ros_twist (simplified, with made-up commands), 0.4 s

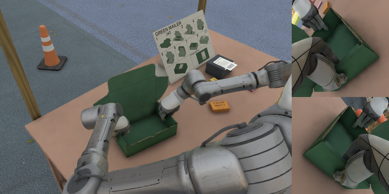R 571 -88 46, 26 -5 -96, 23 97 2, 0, tips 16 37 133, 18 58 133, 7 50 65, -11 47 61. L 628 145 54, 26 -2 -96, 23 97 4, 0, tips 17 -39 132, 19 -58 132, 7 -48 68, -11 -47 60. Base. Camera 24 558 938, 54 -51 -67, -69 -73 0

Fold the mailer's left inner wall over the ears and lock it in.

right_twist: {linear: {x: 0.000, y: 0.000, z: 0.000}, angular: {x: 0.00, y: 0.00, z: 0.00}}
right_gripper: {position: 0.000}
right_thumb: {thumb_x: 0.000, thumb_y: 0.000, thumb_z: 0.000}
right_index: {index_x: 0.000, index_y: 0.000, index_z: 0.000}
right_middle: {middle_x: 0.000, middle_y: 0.000, middle_z: 0.000}
right_ring: {ring_x: 0.000, ring_y: 0.000, ring_z: 0.000}
left_twist: {linear: {x: 0.002, y: 0.001, z: -0.021}, angular: {x: -0.12, y: 0.02, z: 0.01}}
left_gripper: {position: 0.000}
left_thumb: {thumb_x: 0.000, thumb_y: -0.001, thumb_z: -0.002}
left_index: {index_x: 0.000, index_y: 0.000, index_z: 0.000}
left_middle: {middle_x: 0.000, middle_y: 0.000, middle_z: 0.000}
left_ring: {ring_x: 0.000, ring_y: 0.000, ring_z: 0.000}
cmd_vel: {linear: {x: 0.000, y: 0.000}, angular: {z: 0.000}}
